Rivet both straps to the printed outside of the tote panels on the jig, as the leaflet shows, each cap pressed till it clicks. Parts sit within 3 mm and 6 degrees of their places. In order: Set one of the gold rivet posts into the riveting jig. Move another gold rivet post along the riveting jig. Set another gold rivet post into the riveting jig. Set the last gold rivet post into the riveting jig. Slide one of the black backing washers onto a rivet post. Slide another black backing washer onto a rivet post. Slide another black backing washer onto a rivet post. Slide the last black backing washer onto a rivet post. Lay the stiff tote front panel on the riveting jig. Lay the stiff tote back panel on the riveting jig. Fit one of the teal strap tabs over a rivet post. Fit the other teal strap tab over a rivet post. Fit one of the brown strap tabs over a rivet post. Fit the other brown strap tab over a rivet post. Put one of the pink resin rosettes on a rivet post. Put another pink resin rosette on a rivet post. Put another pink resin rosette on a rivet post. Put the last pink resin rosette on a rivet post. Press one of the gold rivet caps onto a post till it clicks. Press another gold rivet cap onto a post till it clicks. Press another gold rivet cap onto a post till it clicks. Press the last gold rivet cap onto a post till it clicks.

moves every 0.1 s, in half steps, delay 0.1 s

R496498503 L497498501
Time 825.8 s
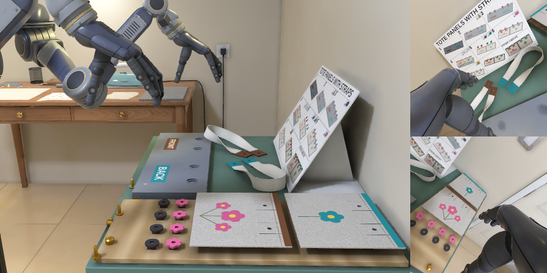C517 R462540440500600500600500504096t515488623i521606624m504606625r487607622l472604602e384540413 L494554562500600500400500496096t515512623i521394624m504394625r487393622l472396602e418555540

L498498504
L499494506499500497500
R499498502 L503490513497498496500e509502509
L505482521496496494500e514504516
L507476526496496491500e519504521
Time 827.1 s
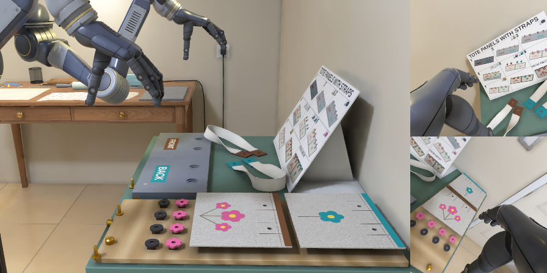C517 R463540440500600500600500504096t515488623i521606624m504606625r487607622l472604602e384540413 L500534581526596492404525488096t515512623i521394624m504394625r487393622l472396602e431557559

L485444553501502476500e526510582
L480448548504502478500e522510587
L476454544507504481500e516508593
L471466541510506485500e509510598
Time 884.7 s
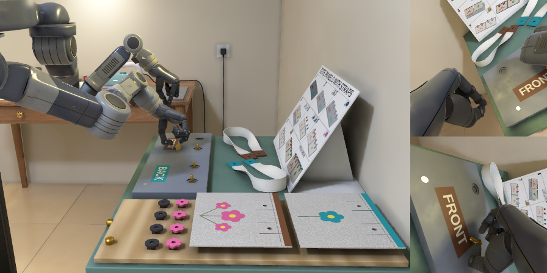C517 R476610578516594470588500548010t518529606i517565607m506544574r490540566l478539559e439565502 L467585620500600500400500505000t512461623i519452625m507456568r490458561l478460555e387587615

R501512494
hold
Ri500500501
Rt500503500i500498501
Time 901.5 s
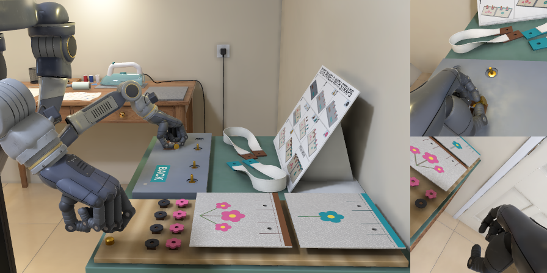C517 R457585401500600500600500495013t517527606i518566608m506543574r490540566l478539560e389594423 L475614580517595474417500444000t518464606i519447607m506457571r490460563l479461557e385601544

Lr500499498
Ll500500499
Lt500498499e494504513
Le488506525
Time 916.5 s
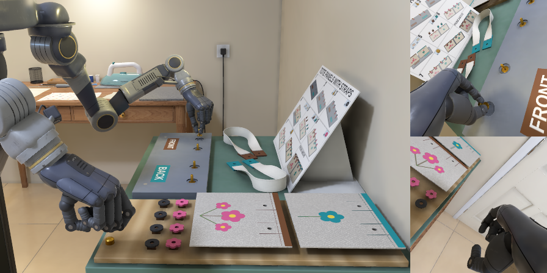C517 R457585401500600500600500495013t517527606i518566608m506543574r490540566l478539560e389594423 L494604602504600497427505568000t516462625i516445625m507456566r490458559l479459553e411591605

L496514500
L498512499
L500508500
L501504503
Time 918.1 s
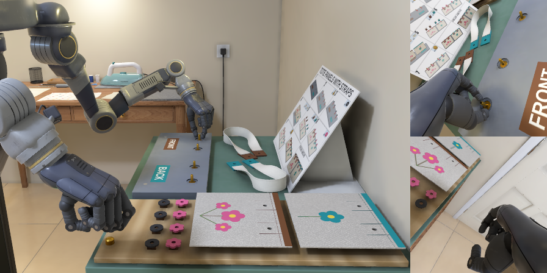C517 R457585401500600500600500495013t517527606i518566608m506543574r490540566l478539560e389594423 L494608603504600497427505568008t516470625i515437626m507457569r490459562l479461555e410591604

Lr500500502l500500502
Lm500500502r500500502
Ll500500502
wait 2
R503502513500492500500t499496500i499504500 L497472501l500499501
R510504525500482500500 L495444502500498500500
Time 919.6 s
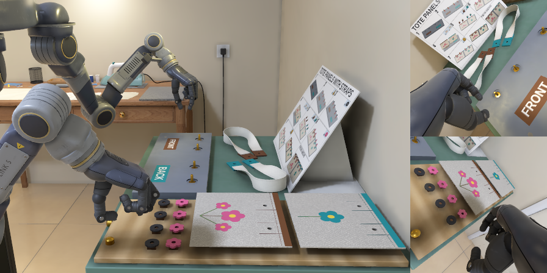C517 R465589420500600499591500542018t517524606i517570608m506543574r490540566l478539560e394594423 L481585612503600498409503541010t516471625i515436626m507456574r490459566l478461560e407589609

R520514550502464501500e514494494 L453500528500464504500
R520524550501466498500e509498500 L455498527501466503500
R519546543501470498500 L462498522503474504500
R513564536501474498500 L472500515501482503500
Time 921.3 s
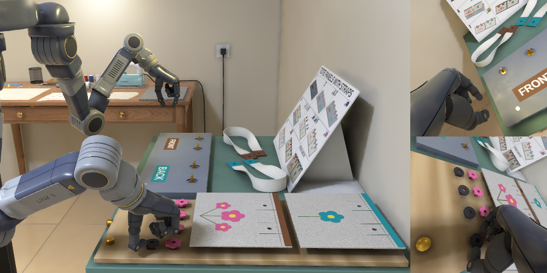C517 R472612436500600500568500573018t517524606i517570608m506543574r490540566l478539560e393598432 L467585620501600500400501505010t516471625i515436626m507456574r490459566l478461560e399594604

hold
R498498499t501504500i501495500
Rt501505500
Ri501495500
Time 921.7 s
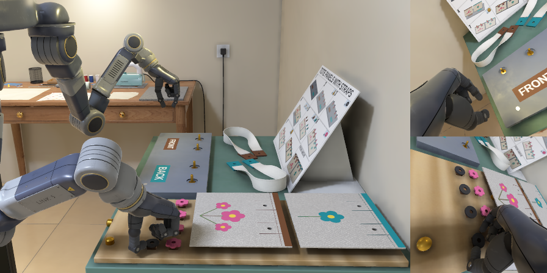C517 R472613436500600500568500573015t517525606i517568608m506543574r490540566l478539560e393598432 L467585620501600500400501505010t516471625i515436626m507456574r490459566l478461560e399594604

Ri500495500
Rt500498500i500499499
Rt499500499i500497498m500500499r500501499l501500499
Rt500503498i501496497m500500497r500500497l501500497
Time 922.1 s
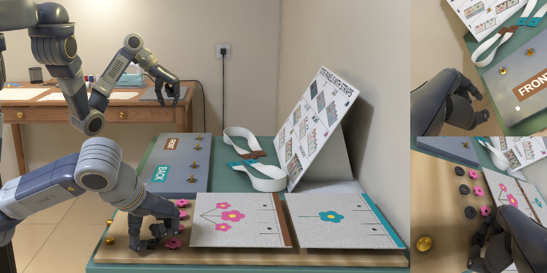C517 R472613436500600500568500573013t518526607i518565608m506543574r490540566l478539560e393598432 L467585620501600500400501505010t516471625i515436626m507456574r490459566l478461560e399594604

hold
Rt500504498i501494498m500500497r500500497l501500497
Rt500503499m500500497r500500497
Rt499503499i501494498m500500497r500500497l500500498
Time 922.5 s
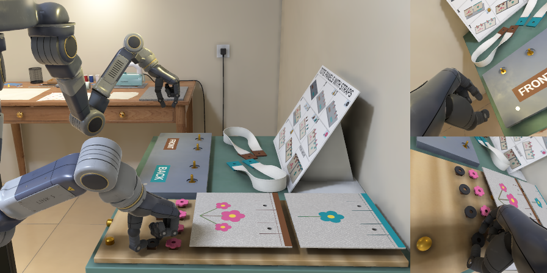C517 R472613436500600500568500573012t518527606i518565608m506543570r490540562l479539556e393598432 L467585620501600500400501505010t516471625i515436626m507456574r490459566l478461560e399594604

Rm500500497r500500497l500500498
hold
R499500497m500500497r500501497l500501498
hold
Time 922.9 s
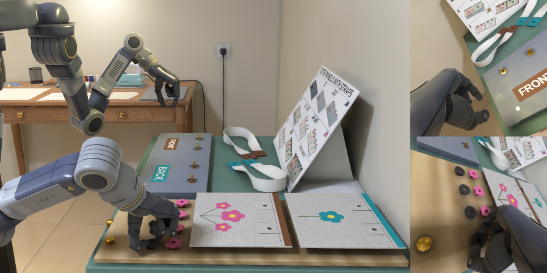C517 R472613436500600500568500573012t518527607i518565608m507543567r490540559l479539554e393598432 L467585620501600500400501505010t516471625i515436626m507456574r490459566l478461560e399594604

Rm500500497l500501498
hold
Rm500501498r500501499l500501499
hold
R497488501
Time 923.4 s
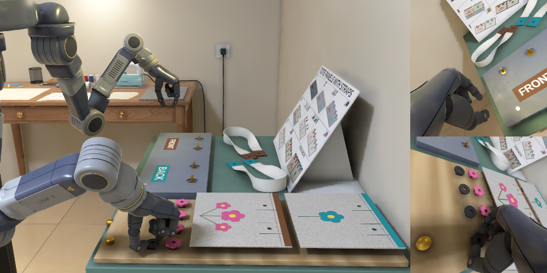C517 R472613436500600500568500573013t518527607i518565608m507544563r490541557l478541552e393598432 L467585620501600500400501505010t516471625i515436626m507456574r490459566l478461560e399594604

R498468504m500501500r499501499l500501499
R504454524499500497500
R513454558
R519466583496500498500
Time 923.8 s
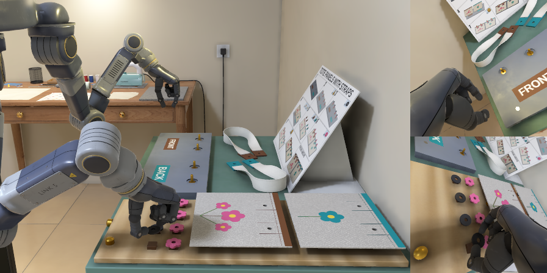C517 R473605440501600500568500573013t518527607i518565608m506545563r490542556l478542551e395597430 L467585620501600500400501505010t516471625i515436626m507456574r490459566l478461560e399594604

R521482593497500496500e522498504
R522492596497500496500
R522498596497500496500
R522500596497500496500
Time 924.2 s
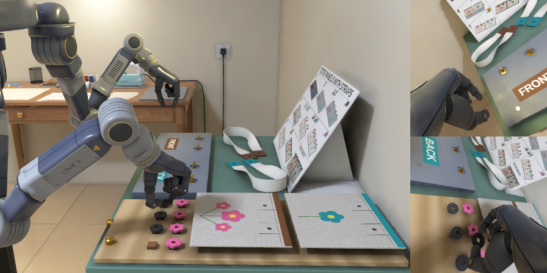C517 R478602461502600497568501573013t518527607i518565608m506545563r490542556l478542551e401596431 L467585620501600500400501505010t516471625i515436626m507456574r490459566l478461560e399594604

R522498596498500495500
R522498596498500495500
R522500596497500496500
R520500595497500496500
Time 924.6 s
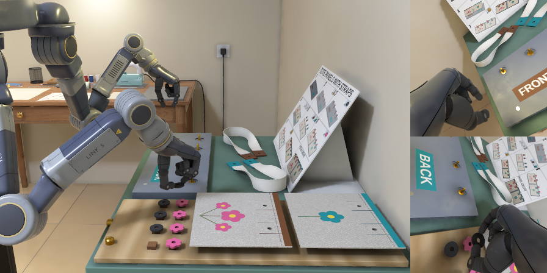C517 R484602483505600494568501573013t518527607i518565608m506545563r490542556l478542551e410595434 L467585620501600500400501505010t516471625i515436626m507456574r490459566l478461560e399594604

R521500593498500495500
R522500594498500495500e556478521
R522504591e559476525
R519510574499500497500e542484528
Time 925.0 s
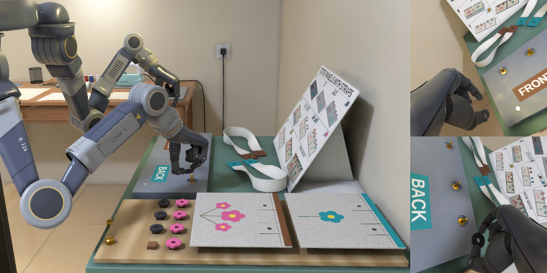C517 R489602504507599492568501573013t518527607i518565608m506545563r490542556l478542551e422591438 L467585620501600500400501505010t516471625i515436626m507456574r490459566l478461560e399594604

R512518548499500497500e521494521
R504516522
R500508504501500498500
hold
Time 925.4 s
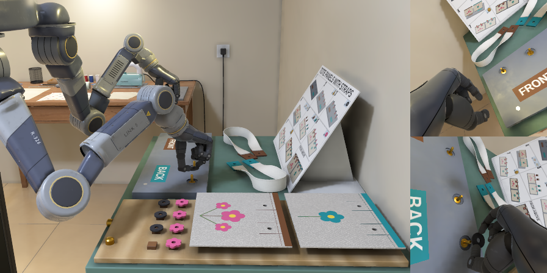C517 R491605514508599491568501573013t518527607i518565608m506545563r490542556l478542551e429589443 L467586620501600500400501505010t516471625i515436626m507456574r490459566l478461560e399594604

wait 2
R498498499
hold
R491504500
R487510500
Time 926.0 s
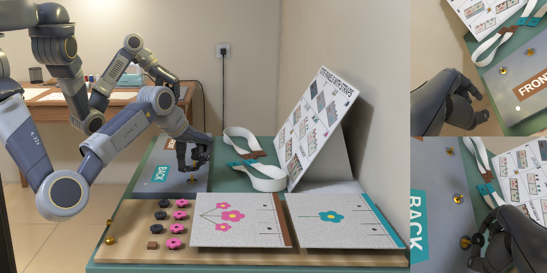C517 R491605514509599492568500573013t518527607i518565608m506545563r490542556l478542551e428589443 L467585620501600500400501505010t516471625i515436626m507456574r490459566l478461560e399594604

R489514499
R496516500
R498520499
R499520497
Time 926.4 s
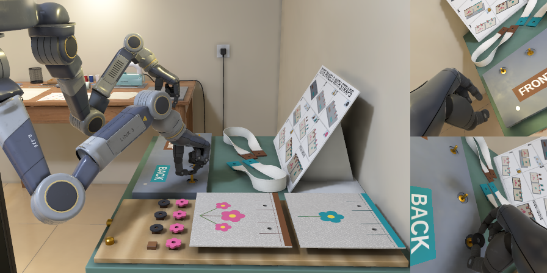C517 R490608514509599492568500573013t518527607i518565608m506545563r490542556l478542551e426591443 L467585620501600500400501505010t516471625i515436626m507456574r490459566l478461560e399594604

R499518497
R498516499
R498510499
R497502501i501495498r500501500
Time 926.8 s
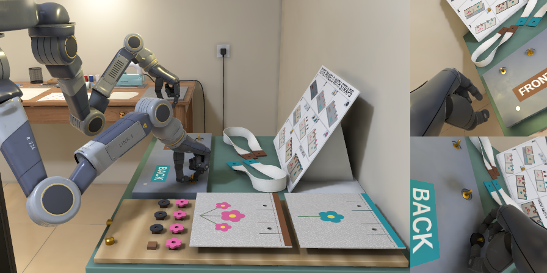C517 R490613514509599492568500573013t518527607i518565608m506545563r490542556l478542551e423592444 L467585620501600500400501505010t516471625i515436626m507456574r490459566l478461560e399594604

Rt500501499i500498499
Rt500499500i500501500r500499500
Rt500497500i500502500r500499500
Rt500496501i500504500
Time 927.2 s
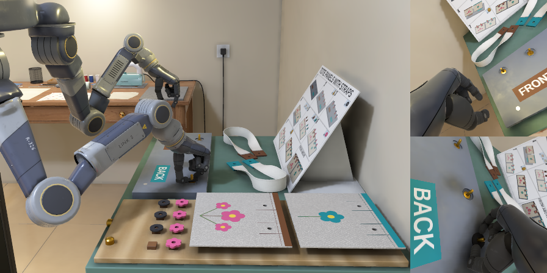C517 R490613514509599492568500573013t518527607i517565608m506545563r490542556l478542551e423593444 L467585620501600500400501505010t516471625i515436626m507456574r490459566l478461560e399594604

Rt499496500i499505500
Ri499504500
Ri499503500
hold
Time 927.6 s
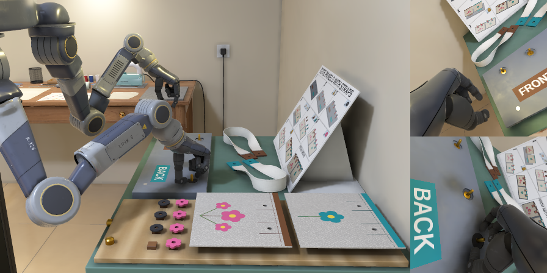C517 R490613514509599492568500573020t517522607i517570608m506545563r490542556l478542551e423593444 L467585620501600500400501505010t516471625i515436626m507456574r490459566l478461560e399594604

hold
hold
R494474495
R488452483t500501500m500498511r500499510l501497509
R479454452504500502500i500499500m500499508r500499508l501497506
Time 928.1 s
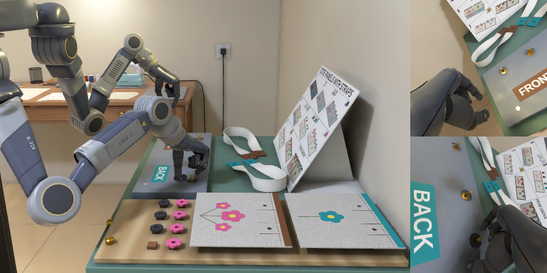C517 R489609514509599492568500573021t517522607i517572608m507545563r490541556l478542551e424592444 L467585620501600500400501505010t516471625i515436626m507456574r490459566l478461560e399594604

R470468418504500504500m500500506
R467482401505500507500m500500504r500500502l500500502e445516466
R466492398505500507500m500500503r500500502e438516471
R467498396504500506500r500500502
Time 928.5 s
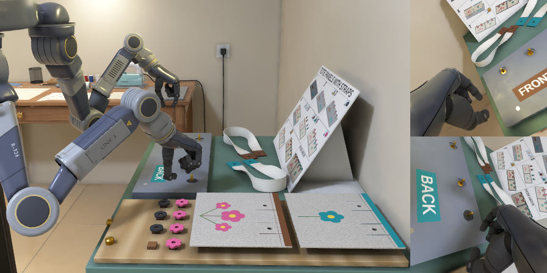C517 R483604496506600495568500573019t517523607i517571608m507543573r490540564l478539558e416594438 L467585620501600500400501505010t516471625i515436626m507456574r490459566l478461560e399594604

R469500397504500506500l501500501
R468502399504500506500
R468506403504498504500
R476514428504498504500
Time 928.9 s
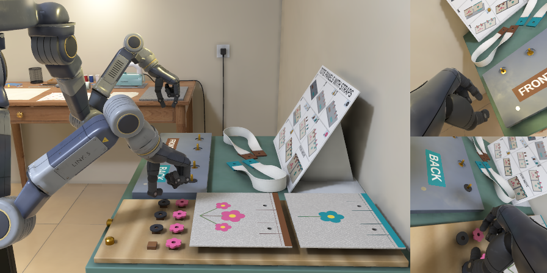C517 R476604474502600499568500573019t517523607i517571608m506544574r490540566l479539559e402598436 L467585620501600500400501505010t516471625i515436626m507456574r490459566l478461560e399594604

R487520455
R493514479
hold
R498500499
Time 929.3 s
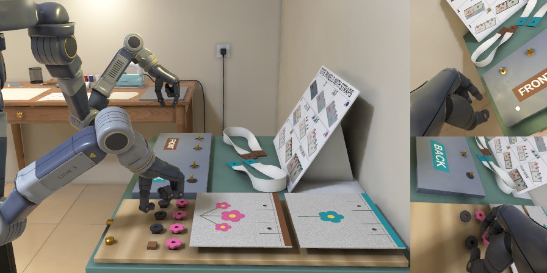C517 R474607465500600500568500574019t517523607i517571608m506544574r490540566l479539559e396600438 L467585620501600500400501505010t516471625i515436626m507456574r490459566l478461560e399594604

hold
R498502499
R498512499
R498522499
R500524500
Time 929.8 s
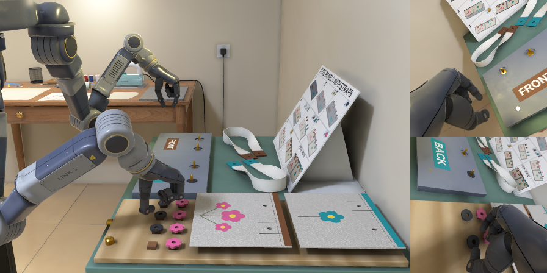C517 R474609465500600500568500574019t517523607i517571608m506544574r490540566l479539559e396600438 L467585620501600500400501505010t516471625i515436626m507456574r490459566l478461560e399594604

R498522499
R497514501
hold
hold
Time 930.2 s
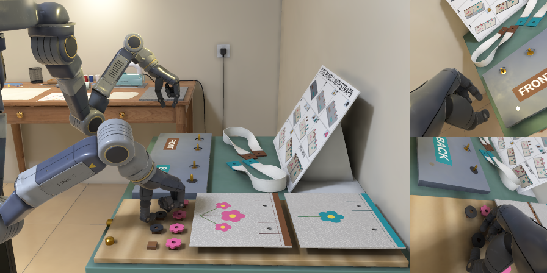C517 R474613465500600500568500574019t517523607i517571608m506544574r490540566l479539559e393601441 L467585620501600500400501505010t516471625i515436626m507456574r490459566l478461560e399594604

R498498499t501504500i501496500
Rt501505500i501495500
Ri500495500
Ri500495500
Rt499498500i500499500
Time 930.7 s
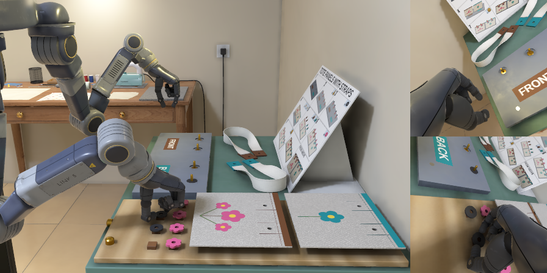C517 R474613465500600500568500574013t518527607i518567608m506544574r490540566l479539559e393601441 L467585620501600500400501505010t516471625i515436626m507456574r490459566l478461560e399594604

Rt499500499i500498499m500500499r500500499
Rt500503498i501496498m500500497r500500497l500500497
Ri501495498
Rt501504498i501494498m500500497r500500497
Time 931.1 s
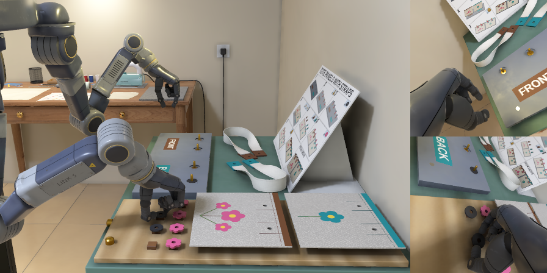C517 R474613465500600500568500574013t517527606i517565608m507544573r490540565l479539559e393601441 L467585620501600500400501505010t516471625i515436626m507456574r490459566l478461560e399594604

Rm500500497r500500497l501500498
Rt500504499m500500497l501501498
Rt499504499m500500497r500500497l501501498
Rm500500497l500500498
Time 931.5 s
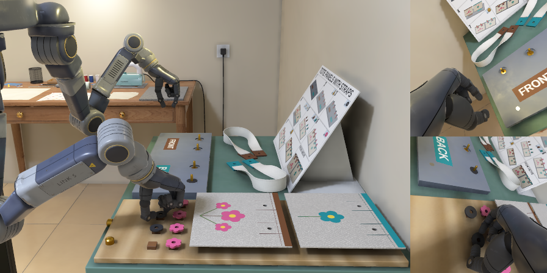C517 R474613465500600500568500574012t518527607i517565608m507544569r490540561l479540555e393601441 L467585620501600500400501505010t516471625i515436626m507456574r490459566l478461560e399594604

R498496499t499504498m500500497r500501497l500500498
R500476504
R501454516m500500497r500501498l500501498e529486465
R507452548
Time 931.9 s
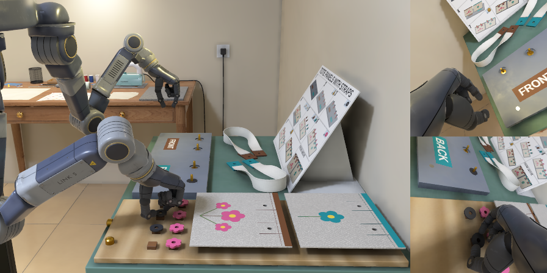C517 R474610466500600500568500574012t518527607i517565608m507544565r490541558l479540553e395601440 L467585620501600500400501505010t516471625i515436626m507456574r490459566l478461560e399594604

R514462583498500499500
R517478600496500498500m500501499r499501499l500501499
R518490607497500496500
R518496607
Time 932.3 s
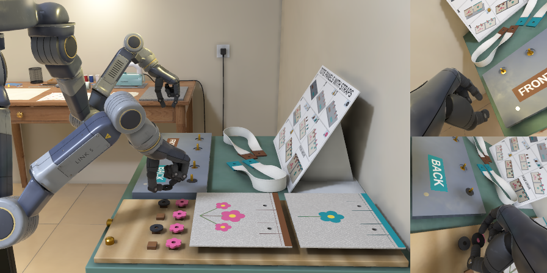C517 R477602482501600498568501574013t518527607i517565608m507544563r490542557l478541551e406597435 L467585620501600500400501505010t516471625i515436626m507456574r490459566l478461560e399594604

R517498605500502496500
R517500605498502495500
R519500606e571472529
R519500606499500497500
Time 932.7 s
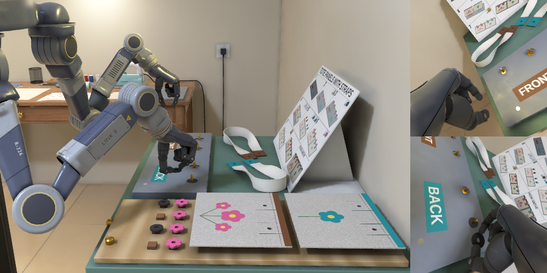C517 R481602506503600496568501573013t518527607i517565608m507545563r490542556l478542551e420593440 L467585620501600500400501505010t516471625i515436626m507456574r490459566l478461560e399594604

R517500605499500497500
R519500606500500496500
R520500604498500495500
R518500603
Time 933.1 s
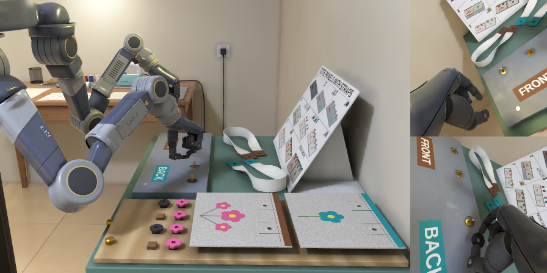C517 R485602530505600495568501573013t518527607i517565608m507545563r490542556l478542551e435586451 L467585620501600500400501505010t516471625i515436626m507456574r490459566l478461560e399594604

R520500604499500497500
R520500604500500496500e537454579
R520500604498500495500e529450581
R519502601e519452588
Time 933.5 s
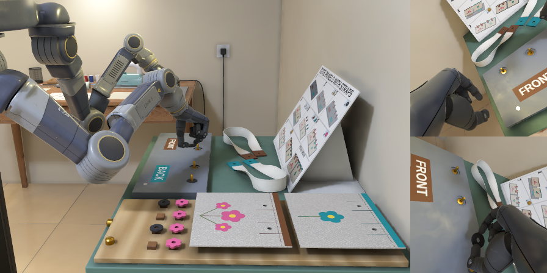C517 R490602554506600493568501573013t518527607i517565608m507545563r490542556l478542551e445576468 L467585620501600500400501505010t516471625i515436626m507456574r490459566l478461560e399594604

R519506597499500497500e507454589
R516514571
R512518539
R506514514502500496500t498503498r500501499
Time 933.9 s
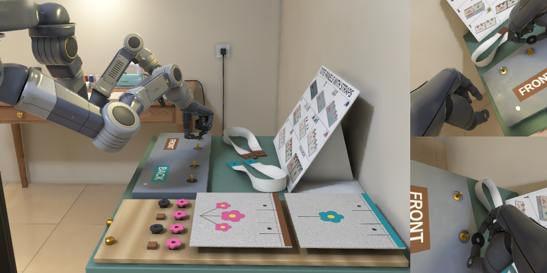C517 R493603575508599491568501574013t518527607i517565608m507545563r490542556l478542551e447566487 L467586620501600500400501505010t516471625i515436626m507456574r490459566l478461560e399594604

hold
hold
hold
hold
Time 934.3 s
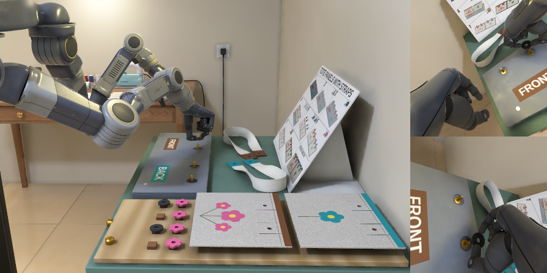C517 R494605578509599492568500574013t517527607i517565608m507545563r490543556l478542551e446566489 L467585620501600500400501505010t516471625i515436626m507456574r490459566l478461560e399594604

hold
hold
R498498495
hold
hold
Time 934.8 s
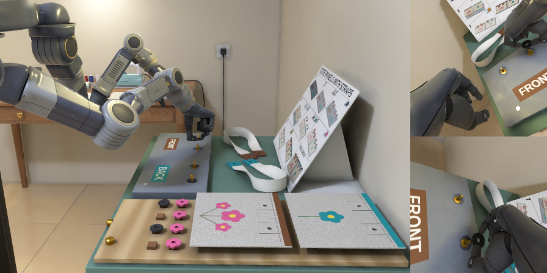C517 R495605577509599492568500573013t517527607i517565608m507545563r490543556l478542551e446566488 L467585620501600500400501505010t516471625i515436626m507456574r490459566l478461560e399594604

hold
R491504500
R486510502
R488514501
R496514498
